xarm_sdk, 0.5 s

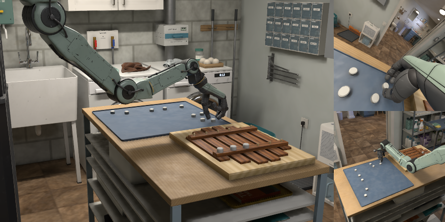R 798 210 35, 0 0 -100, 99 -10 0, 26, tips 19 34 149, 31 79 150, 9 78 150, -13 49 80. Base. Camera 27 -1492 568, 30 92 -27, 95 -31 0
arm.set_servo_cartesian([798.1, 209.8, 34.7, 179.9, 0.1, 84.2])
arm.set_gripper_position(189)
arm.move_thumb(19.0, 33.7, 148.8)
arm.move_index(31.3, 78.7, 150.1)
arm.move_middle(8.5, 78.1, 150.2)
arm.move_ring(-13.3, 48.5, 79.9)
base.move(0.0, 0.0, 0.0)

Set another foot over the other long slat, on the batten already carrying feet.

arm.set_servo_cartesian([798.2, 210.3, 21.9, 179.8, 0.0, 84.2])
arm.set_gripper_position(185)
arm.move_thumb(20.0, 34.6, 148.8)
arm.move_index(31.2, 78.6, 150.1)
arm.move_middle(8.6, 78.1, 150.2)
arm.move_ring(-13.3, 48.5, 80.0)
